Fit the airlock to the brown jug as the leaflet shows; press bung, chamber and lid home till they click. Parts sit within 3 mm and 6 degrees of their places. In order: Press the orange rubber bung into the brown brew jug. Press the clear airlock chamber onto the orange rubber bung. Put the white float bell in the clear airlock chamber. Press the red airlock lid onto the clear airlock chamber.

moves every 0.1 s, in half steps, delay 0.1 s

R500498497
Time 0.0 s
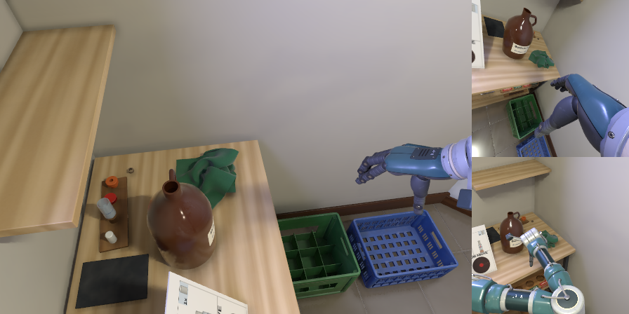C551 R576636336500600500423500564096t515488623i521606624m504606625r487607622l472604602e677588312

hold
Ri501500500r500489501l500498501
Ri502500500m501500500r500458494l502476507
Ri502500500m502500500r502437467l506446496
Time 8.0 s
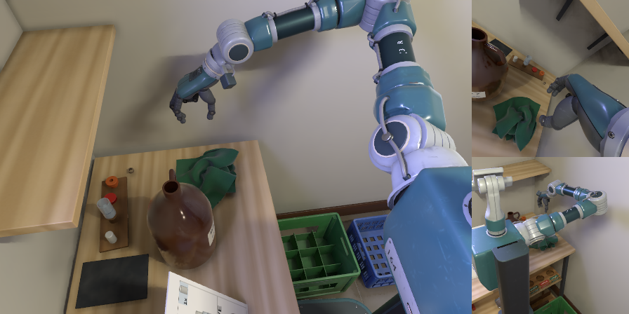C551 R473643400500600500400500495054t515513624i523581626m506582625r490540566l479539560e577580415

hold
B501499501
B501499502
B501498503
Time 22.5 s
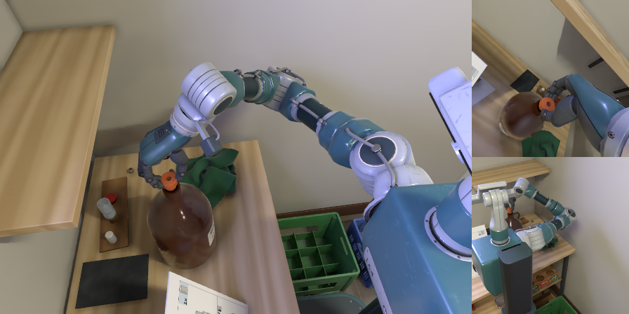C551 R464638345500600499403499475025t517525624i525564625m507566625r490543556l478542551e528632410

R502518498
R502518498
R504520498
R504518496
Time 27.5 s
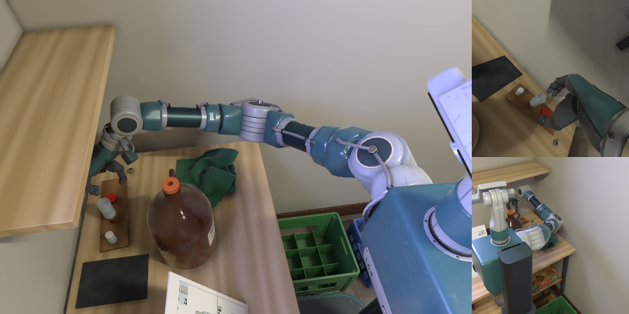C551 R414676366501600500408501460052t515513624i524580625m507580625r490540566l478539560e512647394

R479520489
R494514494
hold
hold
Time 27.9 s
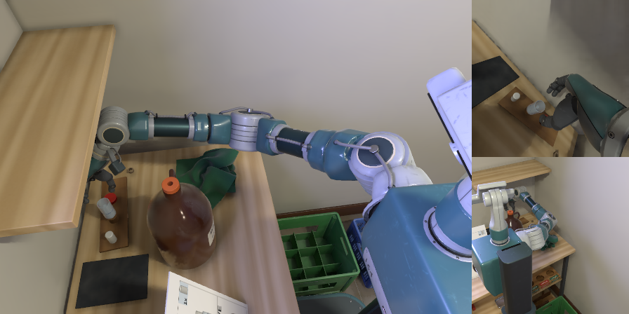C551 R407681364500600500408500460052t515513624i524580625m507580625r490540566l478539560e508648389

hold
hold
R500520498
R498540498
R500548496e502512494
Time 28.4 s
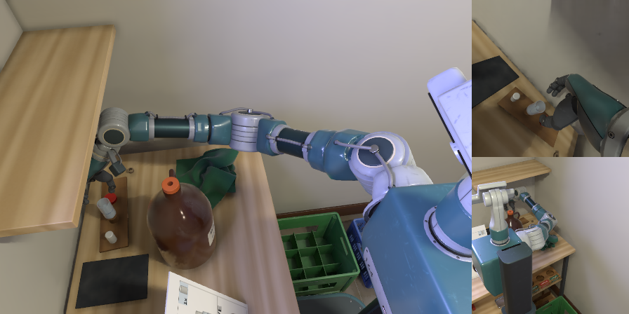C551 R407682364500600500408500460052t515513624i524580625m507580625r490540566l478539560e508649388

R502540498
R502530498
R502522498
R502514498
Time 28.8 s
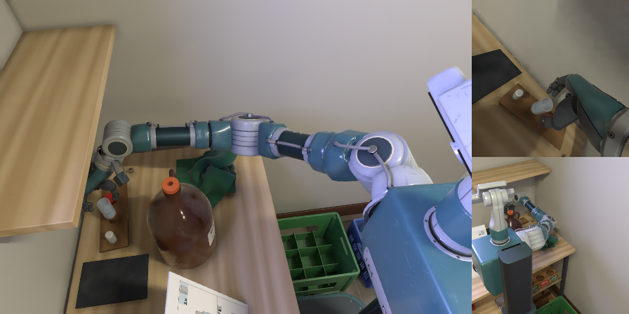C551 R407692364500600500408500460052t515513624i524580625m507580625r490540566l478539560e509651387

R502506498
hold
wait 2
Rt500505500i500495500m500495500
hold
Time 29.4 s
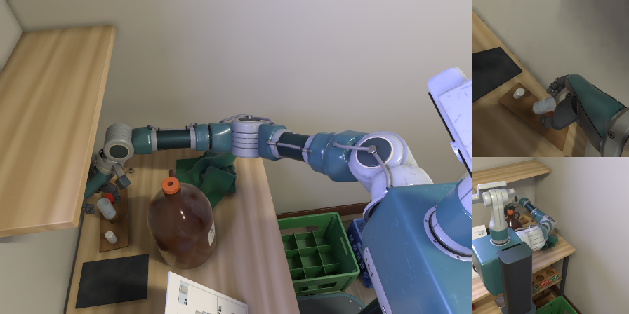C551 R407694364500600500408500460052t515513624i524580625m507580625r490540566l478539560e509652387

Rt500505500i500495500
Rt500504500i500495500m500496500
Rt500503500i500495500m500496500
Rt500503500i500495500m500496500
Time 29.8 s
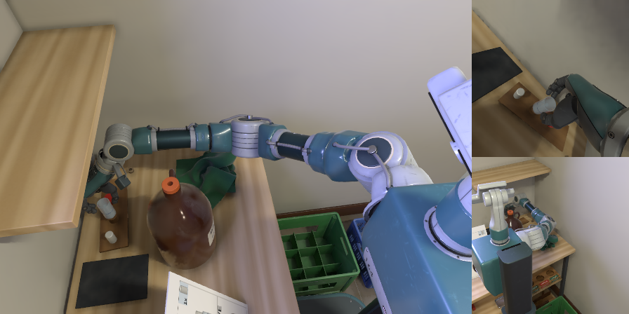C551 R407694364500600500408500460041t515519624i524574625m507575625r490540566l478539560e509652387

Rt500503500i500495500m500496500
Rt500504500i500495500m500496500
Ri500495500m500496500
Rt500504500i500495500m500496500
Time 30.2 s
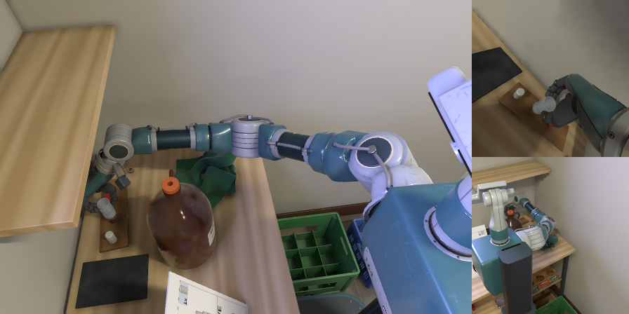C551 R407694364500600500408500460031t515522624i524568625m507569625r490540566l478539560e509652387

Rt500499500i499500500m500496500
Rt500501500i500498500m499500500
Rt501513497i499493498m500496498r500500499l501500499
Rt502525493i499488496m500492496r500500497l501500497
